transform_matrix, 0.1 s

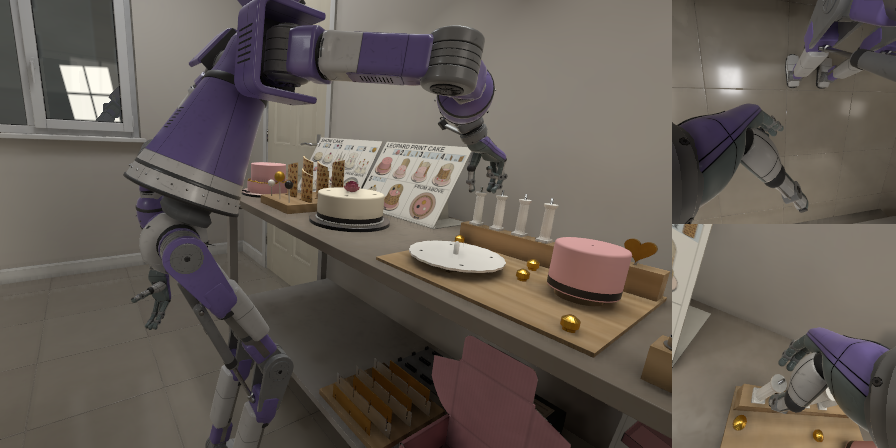R 576 -322 965, -1 0 -100, 95 -32 -1, 47, tips 15 17 124, 24 78 125, 6 78 125, -10 40 66. L -192 225 534, -69 -60 -40, -40 -14 91, 96, tips 15 12 123, 21 -106 124, 4 -106 125, -13 -107 122. Base. Camera -303 -889 1079, 56 79 -24, 82 -57 6
right matrix: 0.322 0.947 -0.006 0.576 0.947 -0.322 -0.001 -0.322 -0.003 -0.006 -1.000 0.965; gripper: 0.047; thumb: 0.015 0.017 0.124; index: 0.024 0.078 0.125; middle: 0.006 0.078 0.125; ring: -0.010 0.040 0.066
left matrix: 0.605 -0.400 -0.688 -0.192 -0.783 -0.144 -0.605 0.225 0.143 0.905 -0.401 0.534; gripper: 0.096; thumb: 0.015 0.012 0.123; index: 0.021 -0.106 0.124; middle: 0.004 -0.106 0.125; ring: -0.013 -0.107 0.122
base: 0.000 0.000 0.000

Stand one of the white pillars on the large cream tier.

right matrix: 0.322 0.947 -0.005 0.575 0.947 -0.322 0.000 -0.322 -0.002 -0.004 -1.000 0.946; gripper: 0.040; thumb: 0.015 0.020 0.124; index: 0.024 0.074 0.125; middle: 0.006 0.074 0.125; ring: -0.010 0.041 0.065
left matrix: 0.605 -0.403 -0.687 -0.192 -0.783 -0.145 -0.604 0.225 0.144 0.904 -0.403 0.534
